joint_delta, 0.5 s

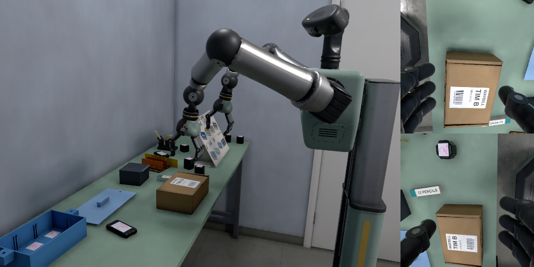R joints 126 44 -118 122 -72 9 -14, 502 -214 288, 20 0 -98, -98 2 -20, 74, tips 0 -46 145, 23 45 147, 0 45 147, -23 45 147. L joints 119 28 -120 107 -66 13 -14, 547 139 252, 14 -1 -99, 99 -1 14, 74, tips 0 47 145, 23 -45 147, 0 -45 147, -23 -45 147. Torso joints 786. Base. Camera 177 1245 616, 26 -94 -23, -96 -28 3

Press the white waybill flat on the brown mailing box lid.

R500500500498500501499501t500499500i500500500m500501500r500500500 L580602477532452558416501t500501500i500500500m500500499r500500499 T499 B500500500
